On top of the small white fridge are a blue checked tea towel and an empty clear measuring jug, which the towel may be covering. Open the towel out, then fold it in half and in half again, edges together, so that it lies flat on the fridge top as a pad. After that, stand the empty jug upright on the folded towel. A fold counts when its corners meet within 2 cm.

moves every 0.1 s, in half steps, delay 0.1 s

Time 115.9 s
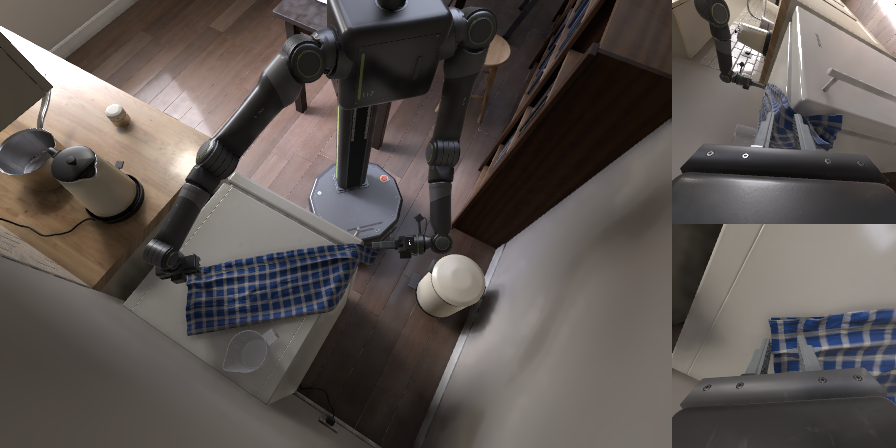C567 R392769322500600500598500519038e423701388 L535770348401515501515595526030e591732415

R502494502500570500500 L520494503
R503496505498592500500 L532490503
R503498505498600500500 L538488504500500500504
R501496504500604500500 L542484504
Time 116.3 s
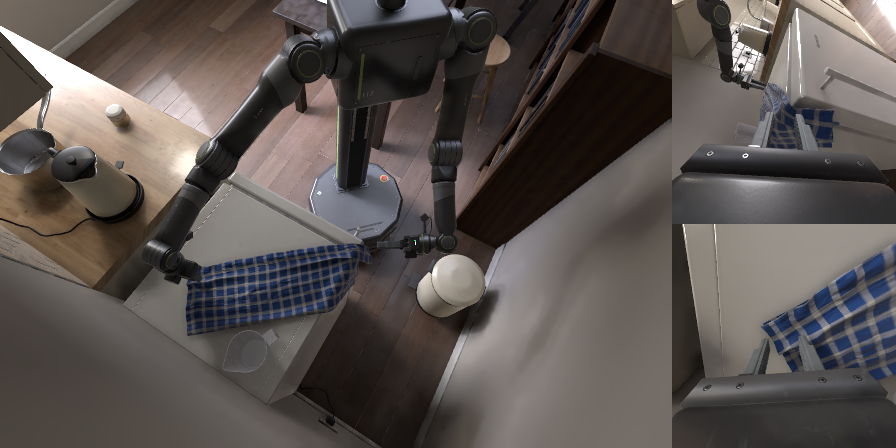C567 R391768321500600500593500464042e423700387 L540769348401515501515595526034e593733416

R503496505500604500500 L544478503
R503496505500604500500 L540476502
R503498505500598500500 L534476503
R504502503500560500500 L524478504
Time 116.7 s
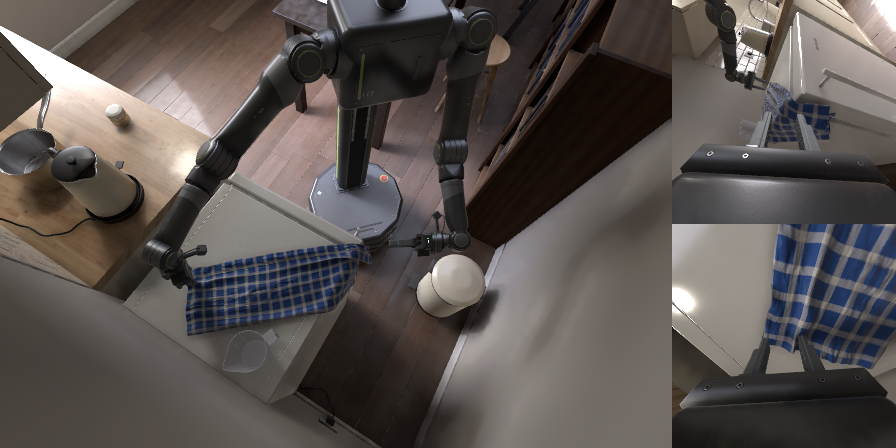C567 R391768321500600500532500405042e424700387 L550764348401516501515595526034e599734418

R503508505500520500500 L520482503500500500503
R503508505 L514486502
R501504504
R501500504 L502496502
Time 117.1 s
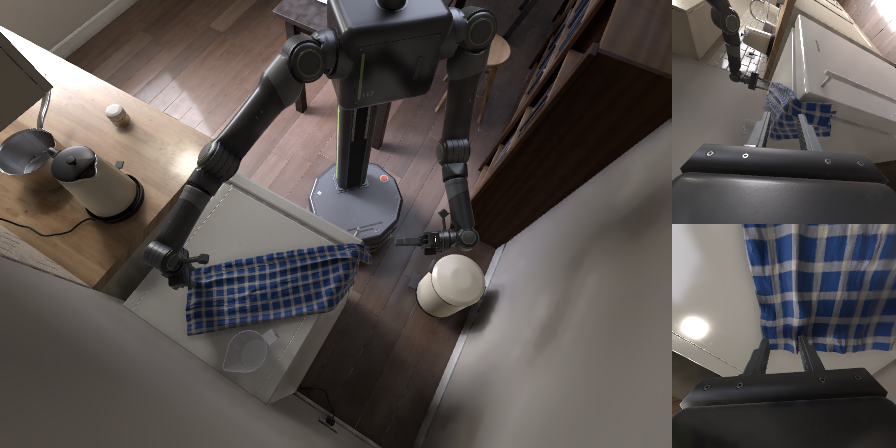C567 R391770321500600500523500403042e425700385 L552761348401516501516595526037e601735419

hold
hold
L501498504
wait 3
R503498505
R504502503
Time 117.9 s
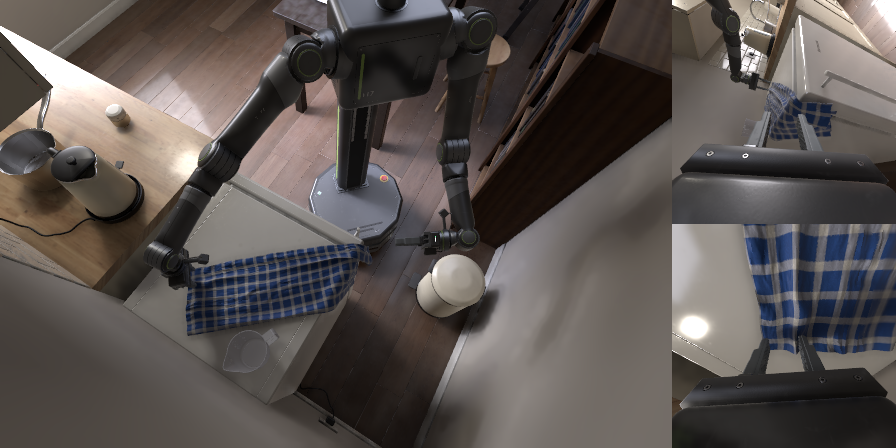C567 R391771321500600500523500403042e425700385 L553761348401516501516595526037e601735419

R504506501
R506506501
R506504503
R501502504
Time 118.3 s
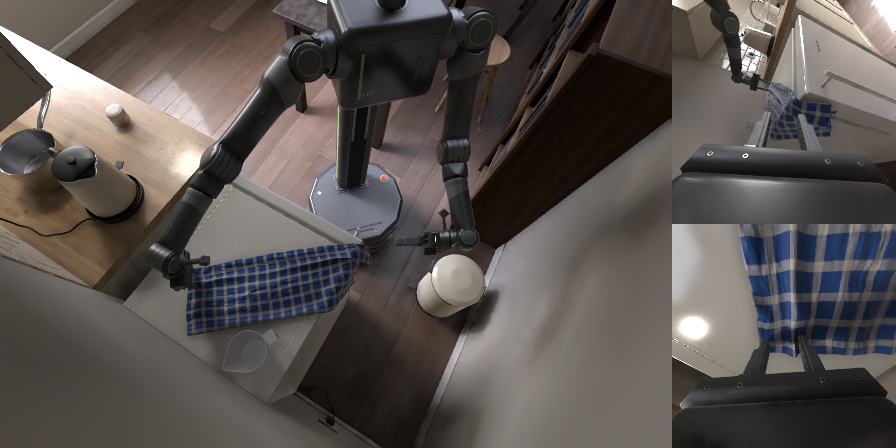C567 R392773321500600500523500403042e427700383 L553761348401516501515595526037e601735419

R501502504
R503504505
R503504505
R505506507
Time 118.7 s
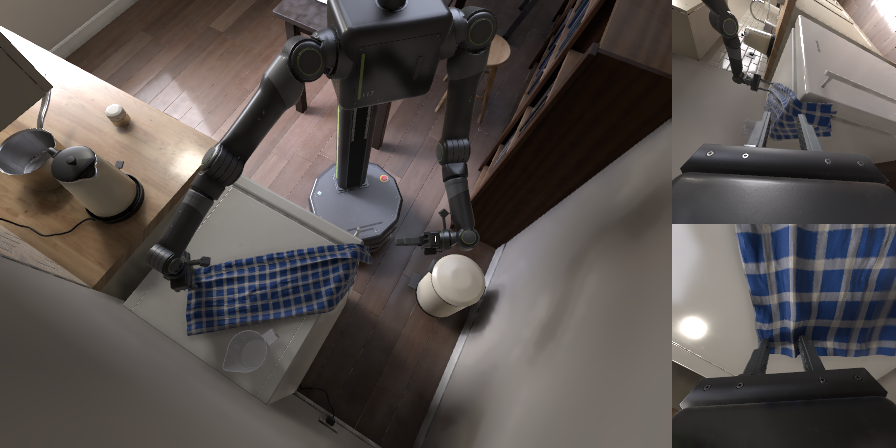C567 R391774320500600500523500403042e428699381 L553761348401516501515595526037e601735419

R503496505
R503496507
hold
hold
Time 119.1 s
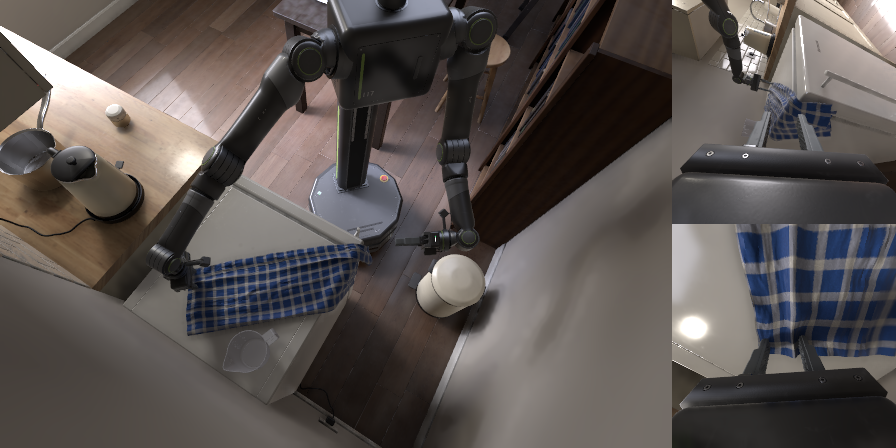C567 R391774320500600500523500403042e428699381 L552761348401516501516595526037e601735419

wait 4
R503498507500500500490
R503498507500500500490
R505498505500500500490
hold
hold
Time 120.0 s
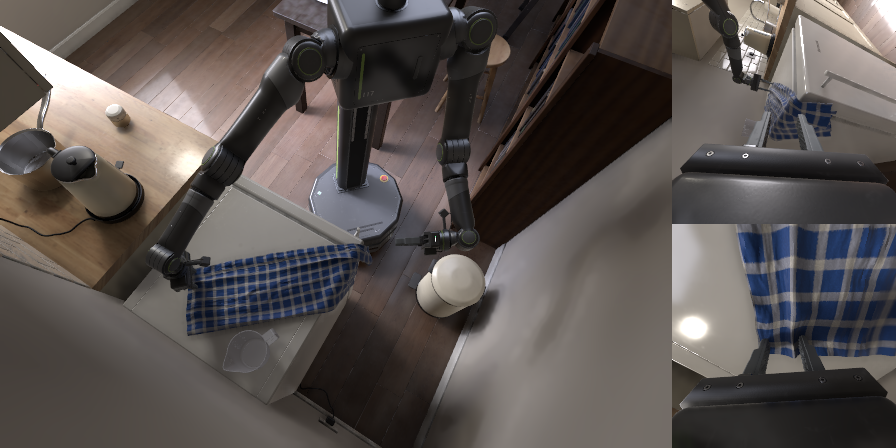C567 R391774320500600500523500403042e428699382 L553761348401516501515595526037e601735419

R503498505500500500490
R503498505500500500490
R503498505500500500490
hold
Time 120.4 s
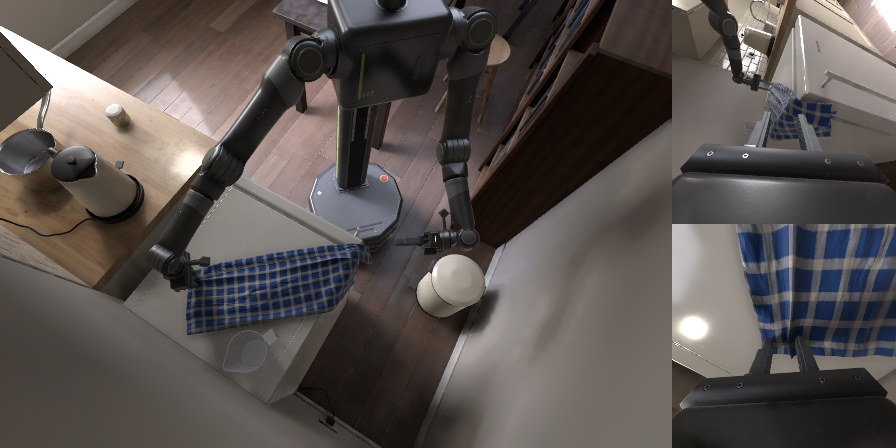C567 R391774320501600500523500403031e428699381 L553761348401516501515595526037e601735419

R505498507500500500490
R505498507500500500490
R503498507500500500493
R503498505500500500494
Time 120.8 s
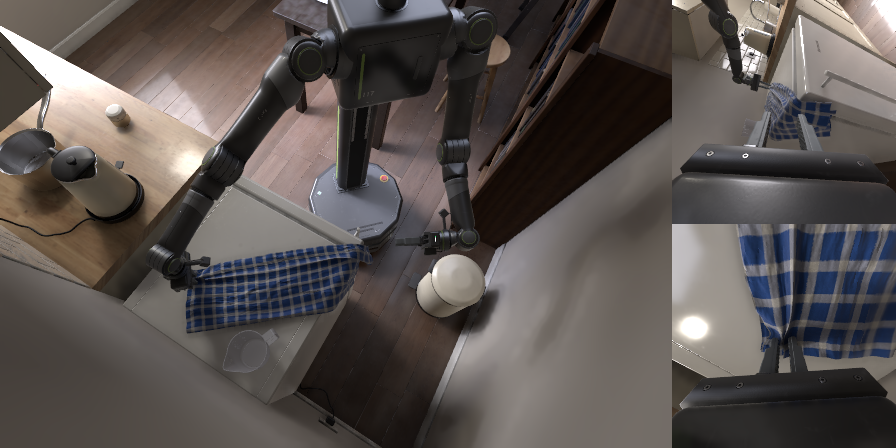C567 R392774321501600500523500403013e428699381 L553761348401516501515595526037e601735419

R503498505500500502495
hold
R503498505498500500500
hold
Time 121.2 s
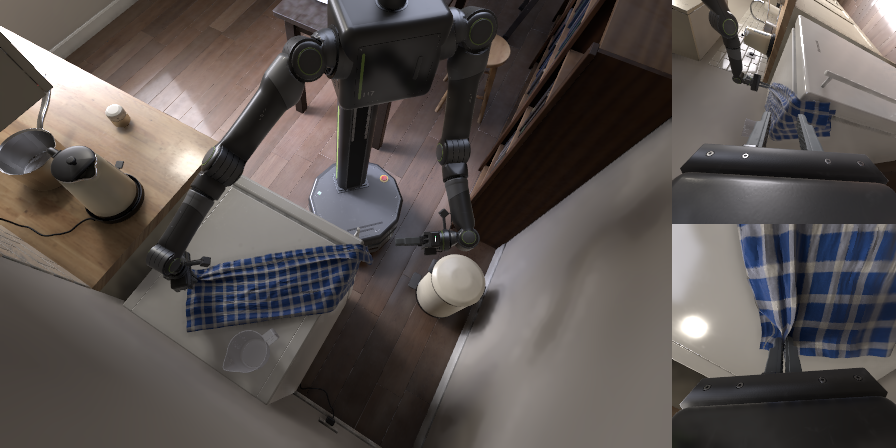C567 R391774320500600500524500403003e428699382 L553761348401516501515595526037e601735419

hold
R505482505
R507464505
R505458507
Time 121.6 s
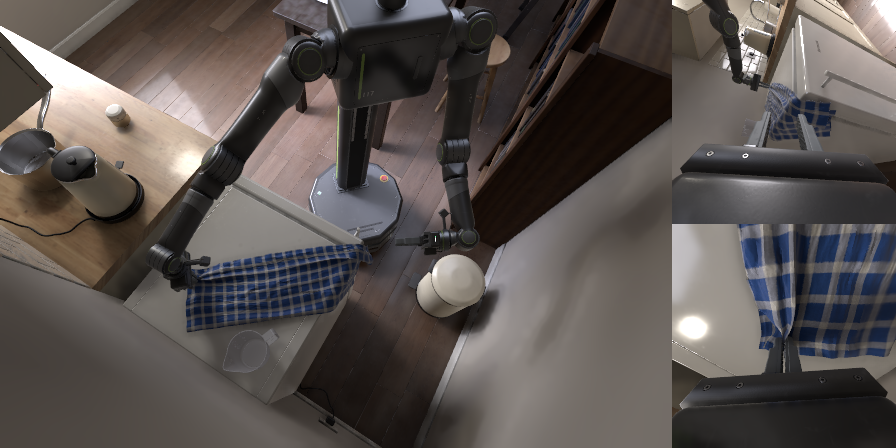C567 R392772320500600500524500403003e425700385 L552761348401516501515595526037e601735419

R505462507
R505476507
hold
hold
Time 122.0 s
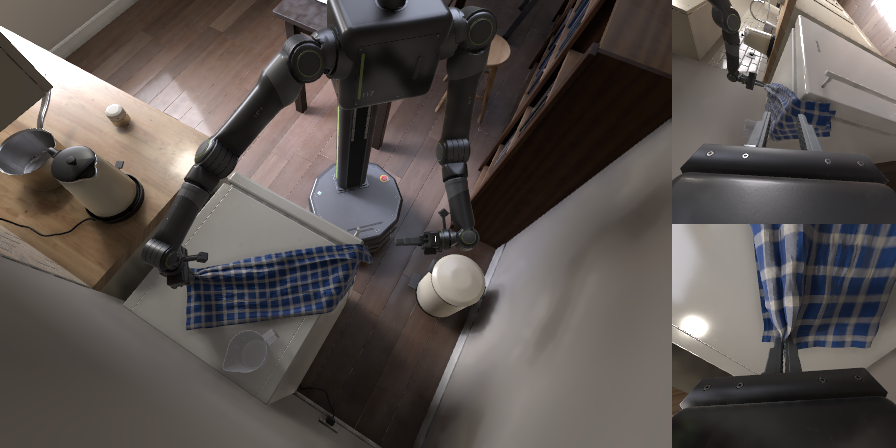C567 R392766321500600500524500403003e423700388 L553761348401516501515595526037e601735419

hold
hold
hold
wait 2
R499512508
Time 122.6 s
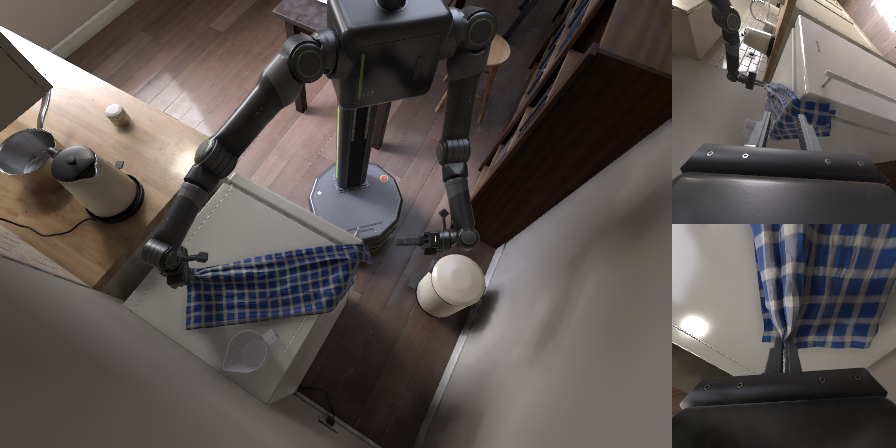C567 R392766321500600500524500403003e423700387 L553761348401516501516595526037e601735419

R496526510
R499526504
R500520500500502502500
R502514498
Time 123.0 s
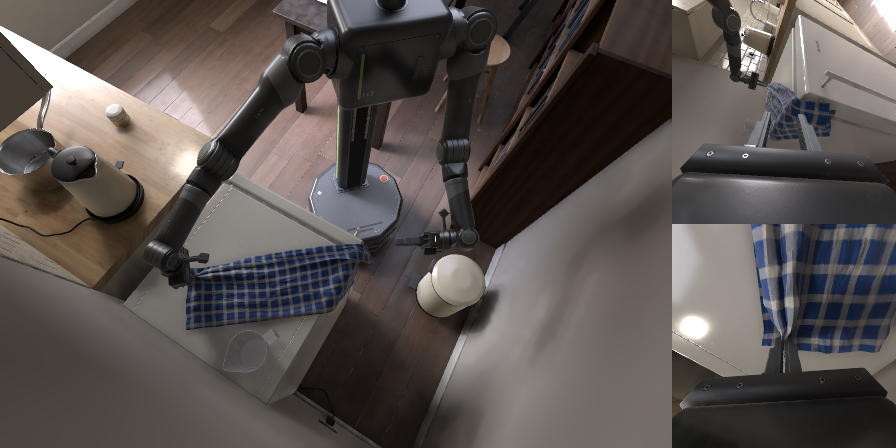C567 R392771321501600500524500403003e425700386 L552761348401516501516595526037e601735419

R506510501
hold
R503498505500500500540
hold
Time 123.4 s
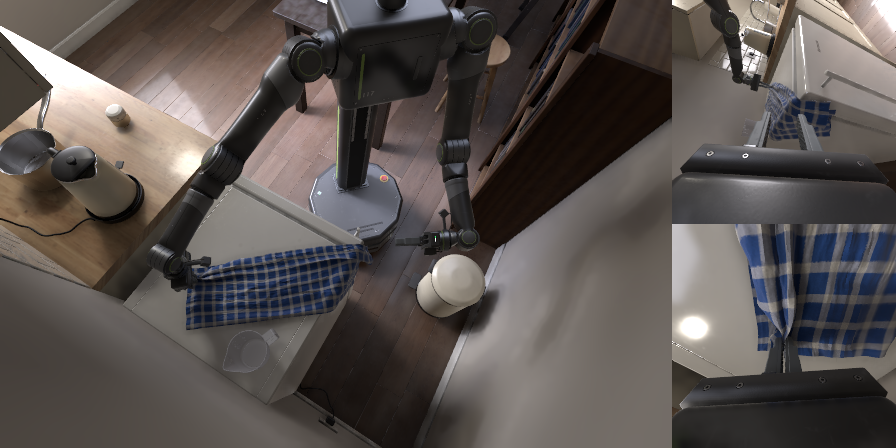C567 R392774321500600500523500403003e428700382 L553761348401516501515595526037e601735419

hold
hold
hold
hold
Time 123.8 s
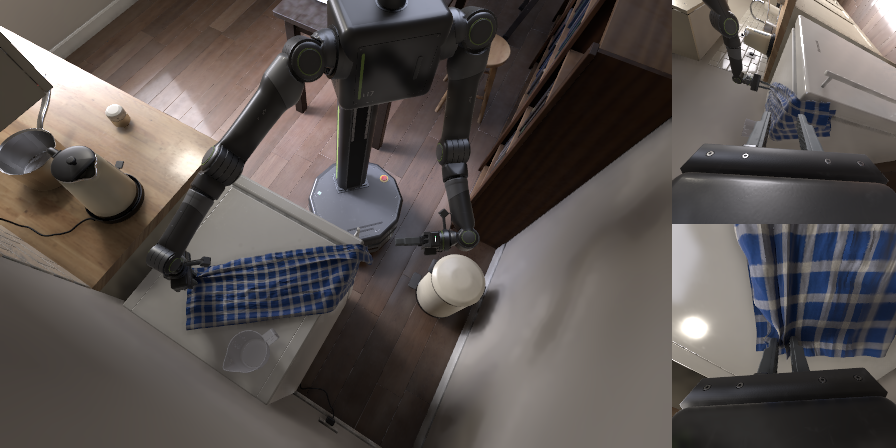C567 R392774320500600500523500403030e428700382 L552761348401516501515595526037e601735419

hold
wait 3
R506496503
R508494499
R510490498
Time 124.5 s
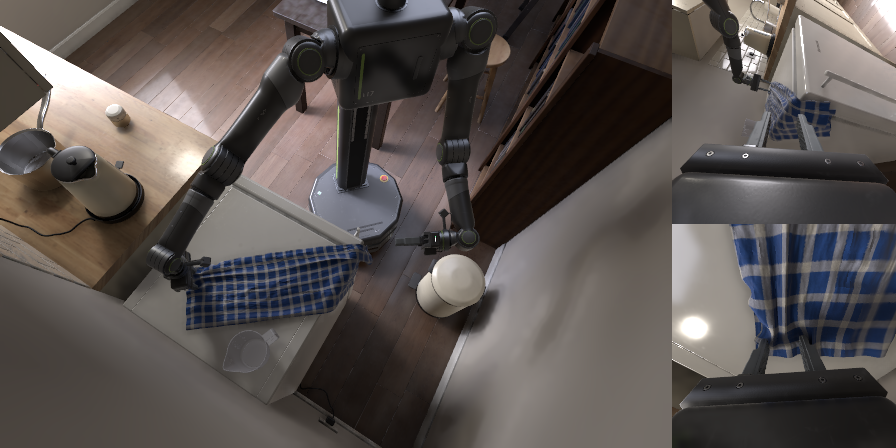C567 R392774320500600500523500403043e428700382 L552761348401516501516595526037e601735419

R508484499
R506480501
R506480503
R503486505
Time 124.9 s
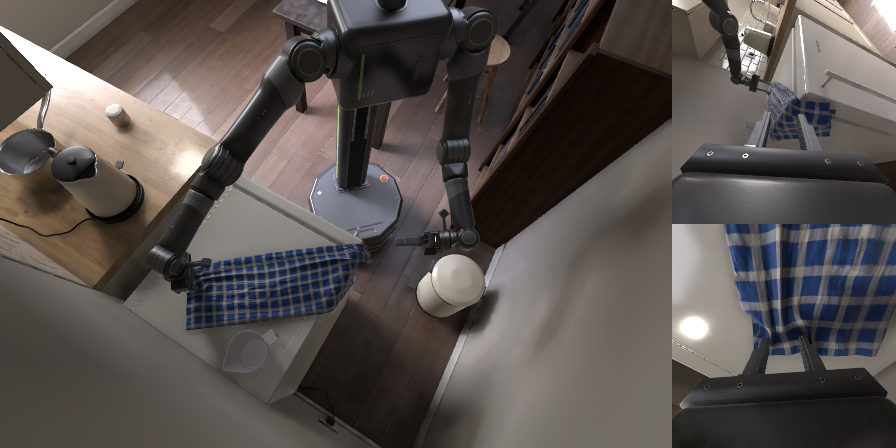C567 R393771319500600500523500403043e427700382 L553761348401516501515595526037e601735419

R503492505
hold
hold
hold
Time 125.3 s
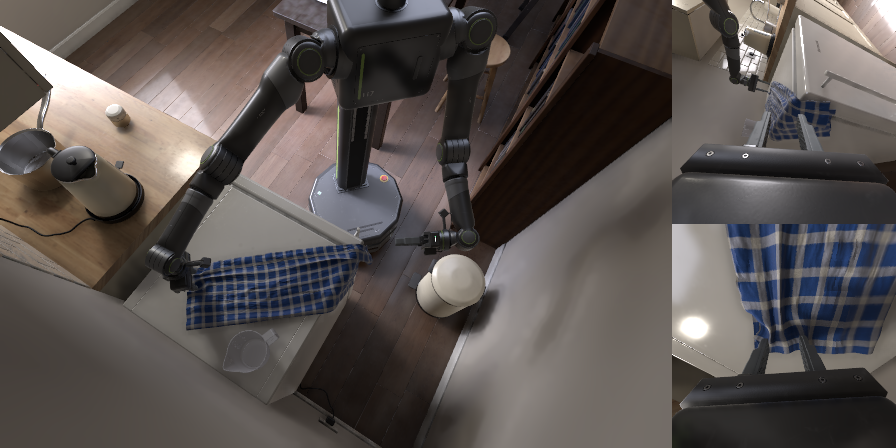C567 R393770319500600500523500403043e427699383 L553761348401516501515595526037e601735419

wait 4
R510496512500500500497
R517496519
R515502521
R510508514
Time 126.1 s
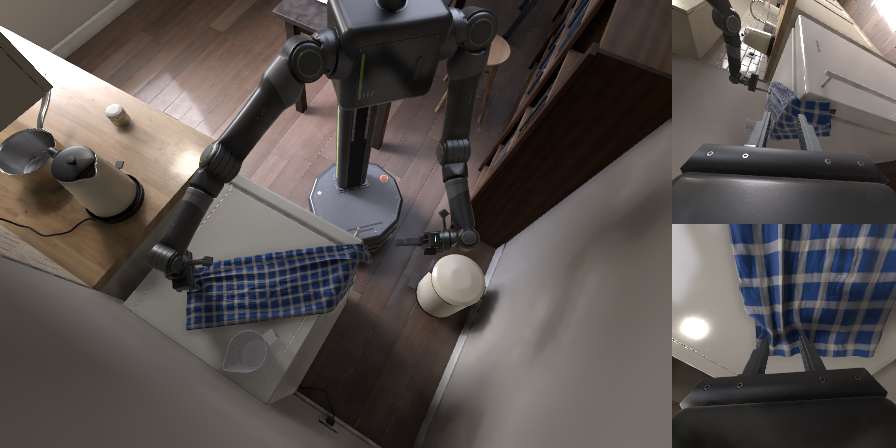C567 R395770321500600500523501403043e424702388 L553761348401516501515595526037e601735419

R507512507
R505510505
R503504505
hold
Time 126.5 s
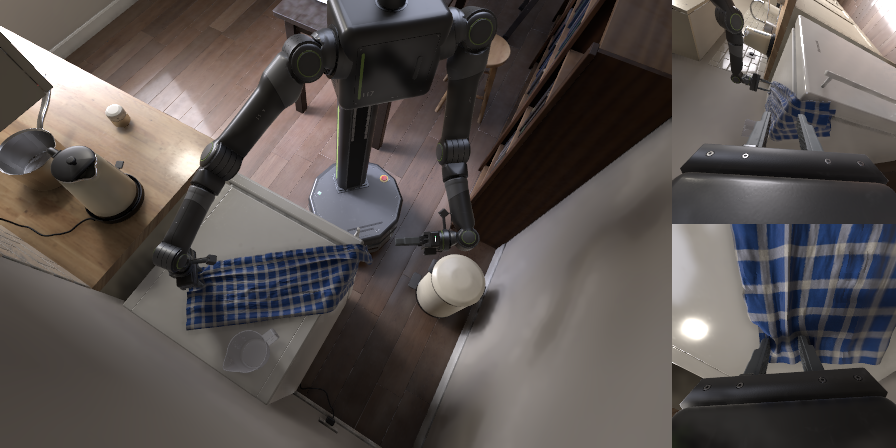C567 R396773322500600500523500403040e425704388 L553761348401516501515595526037e601735419

hold
R501496504498500500460
hold
hold
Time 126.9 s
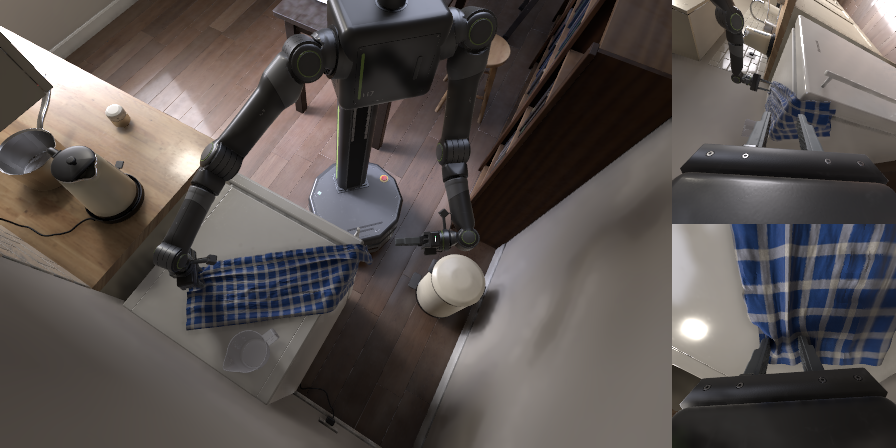C567 R396773322500600500523500403040e425704388 L553761348401516501516595526037e601735419

hold
hold
hold
hold
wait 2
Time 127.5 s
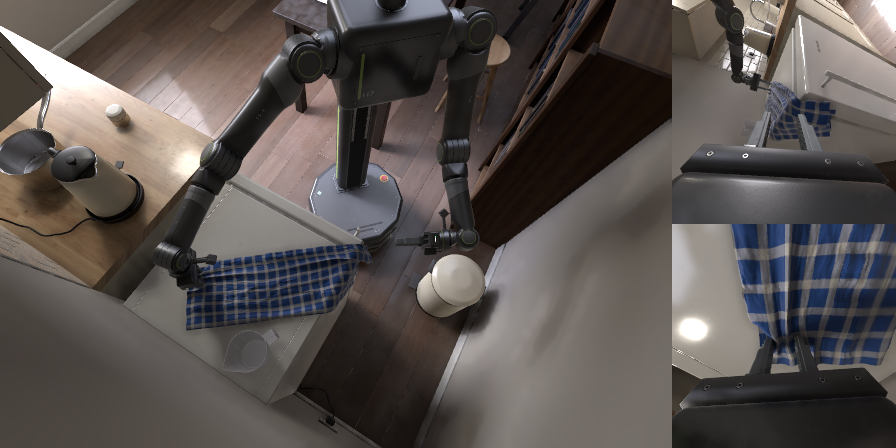C567 R396773322500600500523500403016e425704388 L552761348401516501516595526037e601735419

hold
hold
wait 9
R502500502
hold
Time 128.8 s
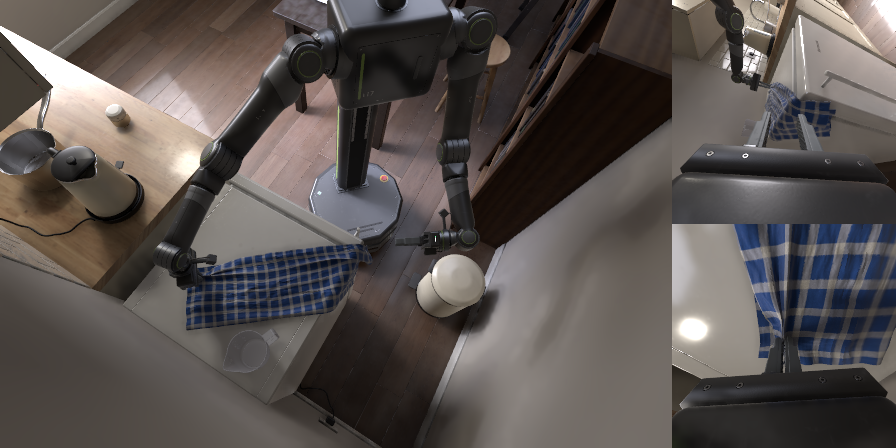C567 R396773322500600500523500403003e425704388 L553761348401516501515595526037e601735419

hold
hold
R501486506
R501472508
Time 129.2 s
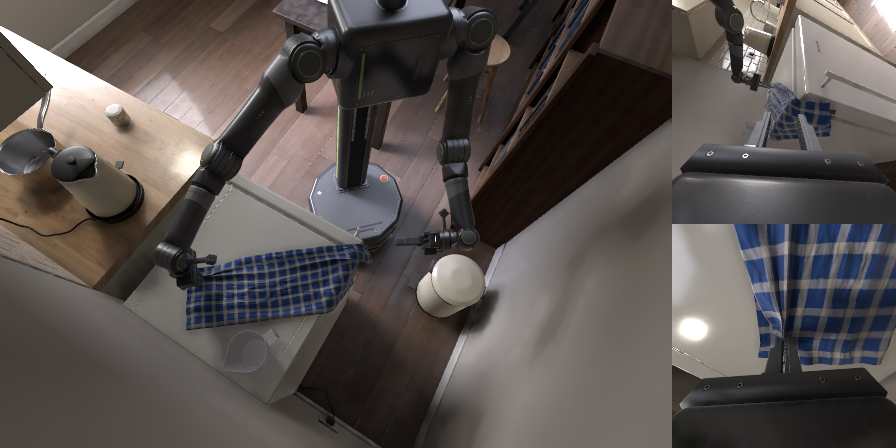C567 R396773322500600500523500403003e424703389 L553761348401516501515595526037e601735419

R498468510
R500472510
R503482507
hold
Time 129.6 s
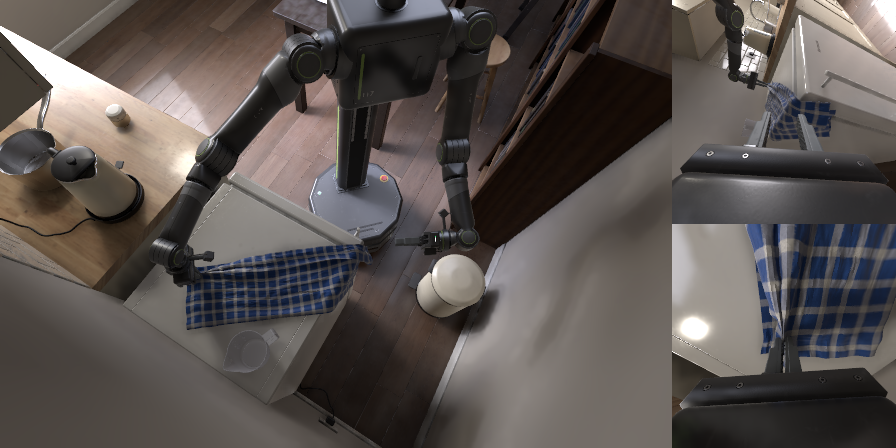C567 R395767323500600500523500403003e421702392 L552761348401516501515595526037e601735419

hold
hold
R501496504
R501496506502500502500
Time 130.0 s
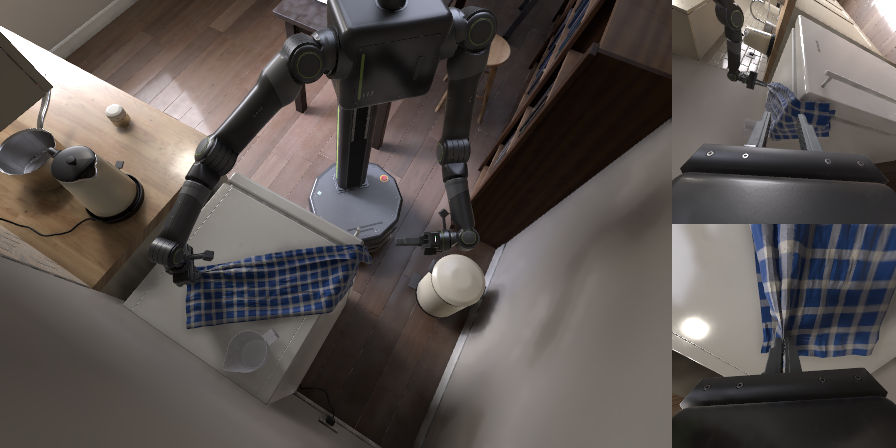C567 R396767323500600500523500403003e421702391 L553761348401516501515595526037e601735419

R500500510504500513500
R500506514505500521500
R497510520508500528500
R495510521512500530500
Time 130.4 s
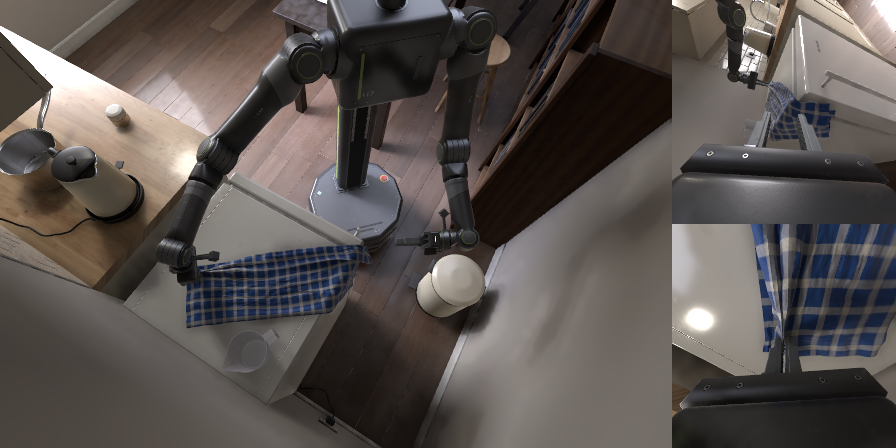C567 R395769325486599504522507403003e422706394 L553761348401516501515595526037e601735419

R495510517510500530500
R498508516506500527500
R501508508
R502508500496498499500
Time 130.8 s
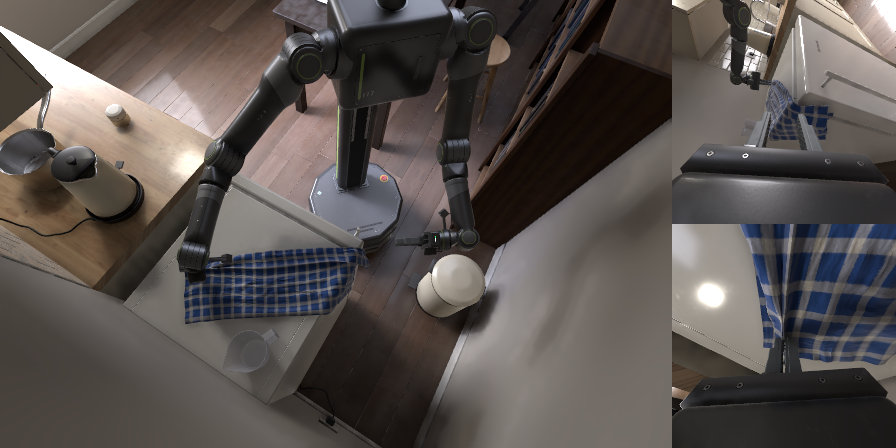C567 R394771328469595509520516403003e425711395 L553761348401516501515595526037e601735419

R503506496490498484500
R502504498490500474500
R502502498490500470500
R502502500492500470500
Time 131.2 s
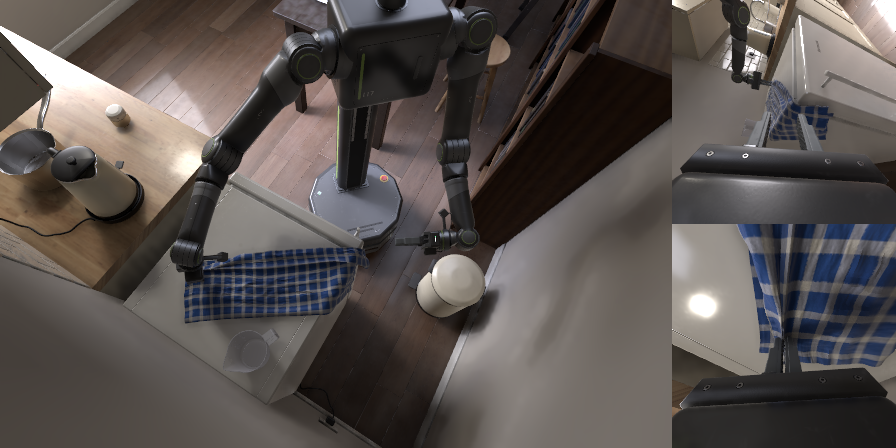C567 R394773327482598503522507403003e423709396 L552761348401516501516595526037e601735419

R502502502496500475500
R504502501497500479511
R505502497
R505502493501500496524
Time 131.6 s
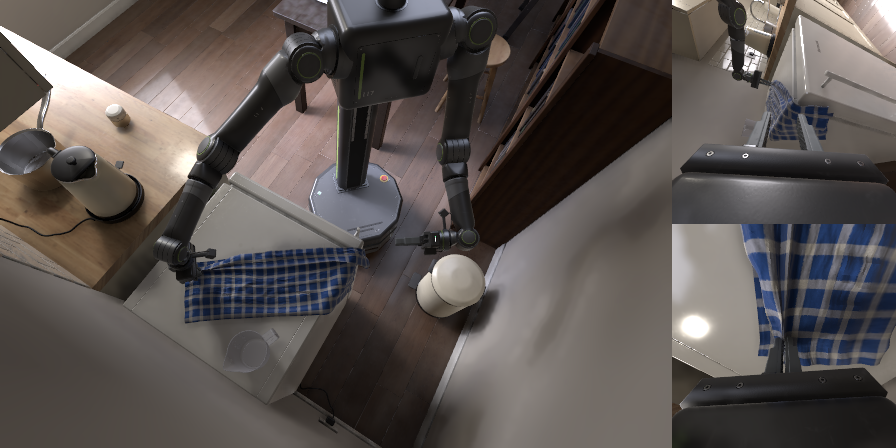C567 R394773326499600500523500403003e421705394 L553761348401516501515595526037e601735419

R507502491
R508502489500500500537
R508500489
R508496489500500500527
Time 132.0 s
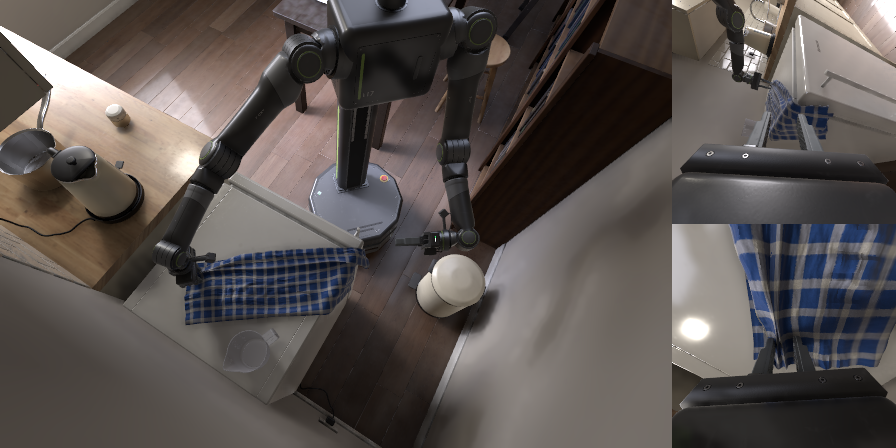C567 R395774323500600500523500403033e424704390 L552761348401516501516595526037e601735419

R505496491
R505496491500500502513
R505496491
R505496491
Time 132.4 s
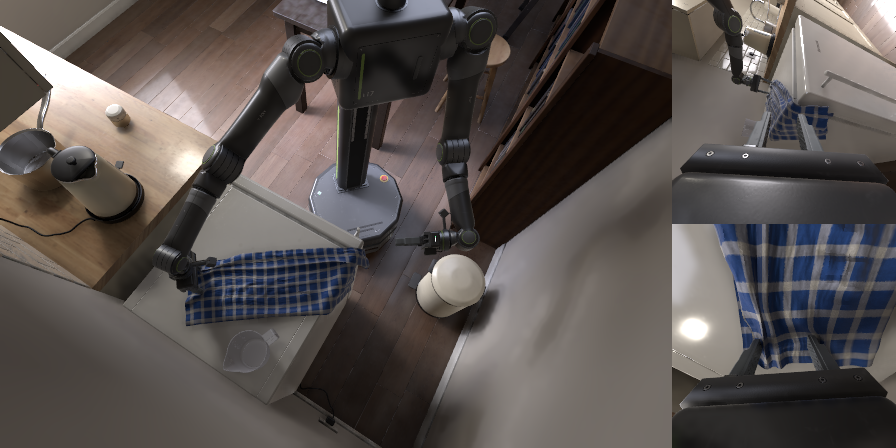C567 R396774320500600500523500403066e427702384 L553761348401516501516595526037e601735419

hold
R504496501
hold
hold
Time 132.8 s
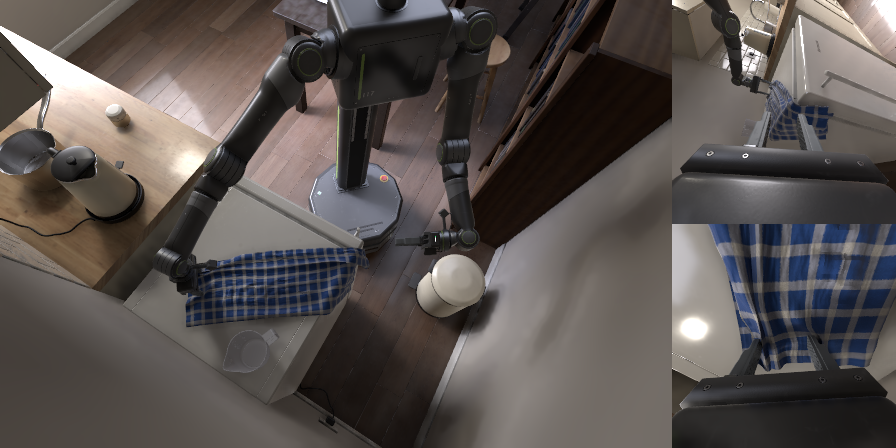C567 R396774318500600501523501403066e429702382 L552761348401516501516595526037e601735419

hold
hold
R503496507
hold
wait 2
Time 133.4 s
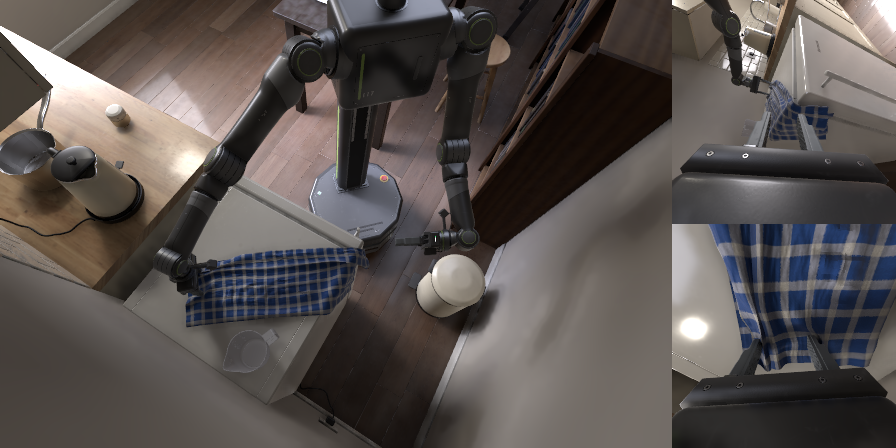C567 R396774319500600500523500403066e429702383 L552761348401516501515595526037e601735419

hold
R503498505498500500511
R504498503
R504496501500500500522
R505498497
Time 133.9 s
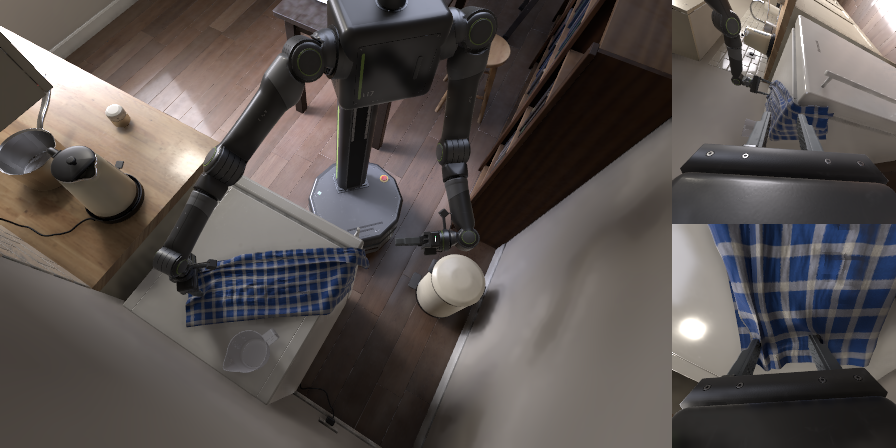C567 R396774318500600500523500403084e429702382 L552761348401516501516595526037e601735419

R505498497500500500514
R506496499
R506496499500500500510
hold
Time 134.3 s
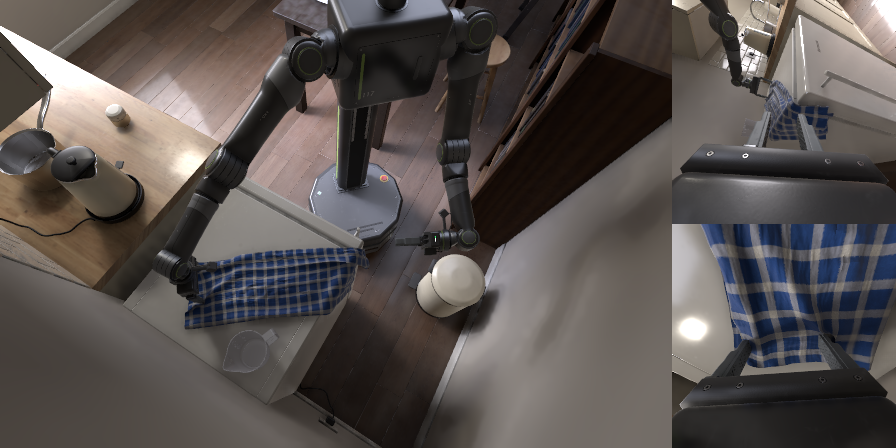C567 R397774316500600500523500403108e431700379 L553761348401516501516595526037e601735419

R506496501
hold
hold
hold
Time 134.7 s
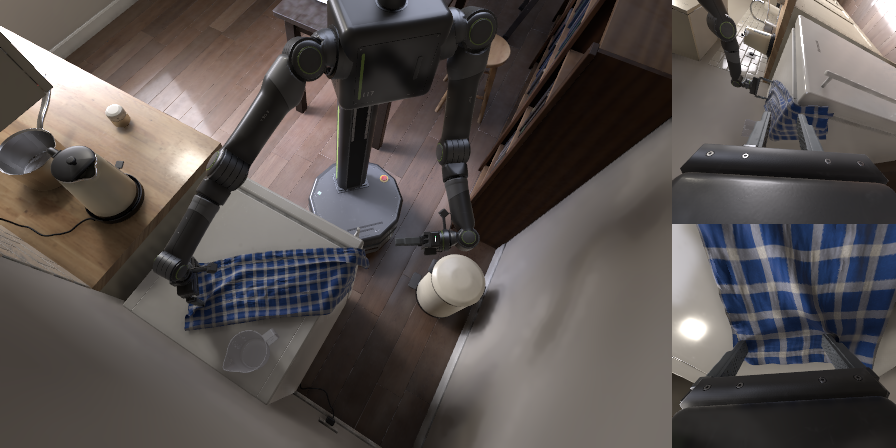C567 R397774316500600500523500403108e432699378 L553761348401516501516595526037e601735419

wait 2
R503496509498500500494
R502496510500500500490
R500496512500500500490
R502496512
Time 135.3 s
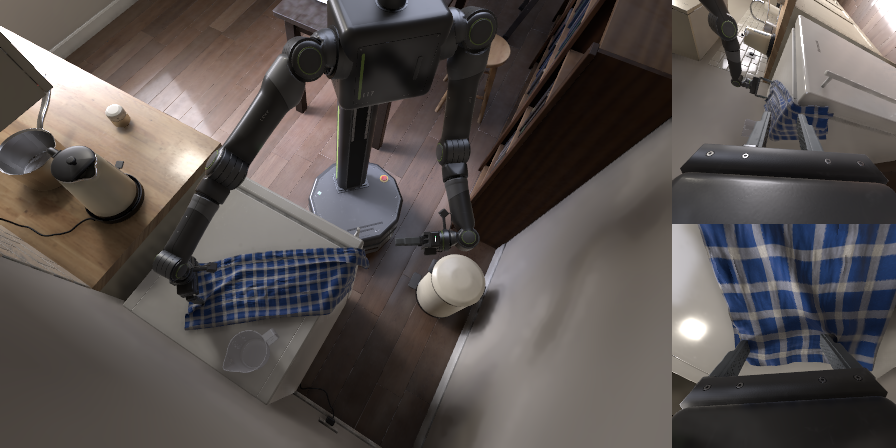C567 R397774316500600500523500403098e431700379 L552761348401516501515595526037e601735419

R502496510500500500497
R503496509500500500503
R503496509
R500496510498500500513
